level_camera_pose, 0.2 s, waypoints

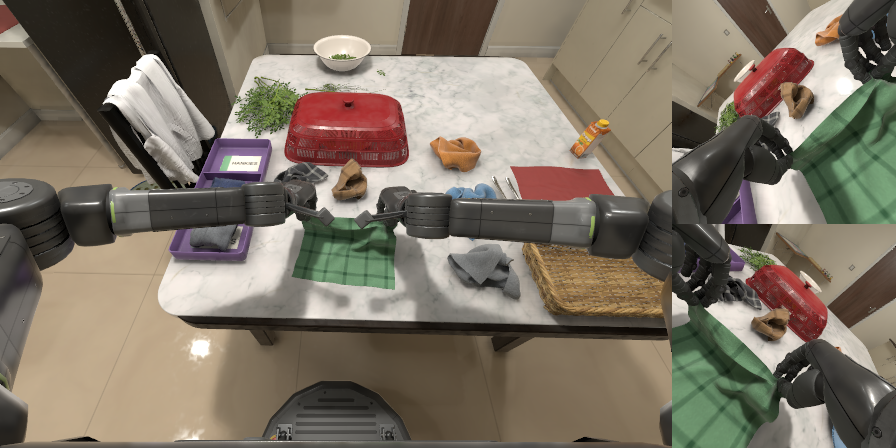R 119 555 420, -2 99 12, -12 -12 99, 0, tips 15 47 121, 25 54 125, 5 56 124, -13 51 122, -28 53 109. L -70 557 438, 3 99 12, -29 12 -95, 0, tips 17 -45 122, 22 -58 125, 5 -57 124, -13 -53 121, -28 -55 109. Base. Head 0 52. Camera 641, 0 80 60, 100 0 0
R530639355498599512488488599000t500500500i500500500m500500500r500500500l500500500 L483639360503599512471512405000t500500500i500500500m500500500r500500500l500500500 B500500500 E500500

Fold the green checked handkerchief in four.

R529638352497599517488483598000t503521489i495484493m500494497r500501500l500501500 L482639357505598518472518406000t502478488i498517493m500506497 E499499
